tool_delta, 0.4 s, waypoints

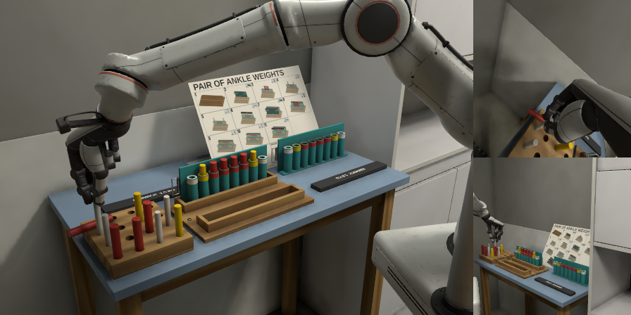R -300 427 846, 0 100 1, -70 -1 72, 0, tips 22 55 176, 34 75 178, 9 77 178, -14 58 85, -30 57 77. Base. Camera 1357, -1 38 93, 100 1 0

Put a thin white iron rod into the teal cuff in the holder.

R464498427500500500499t501510497i498495498m500495498r499501496l500501495 B500500500
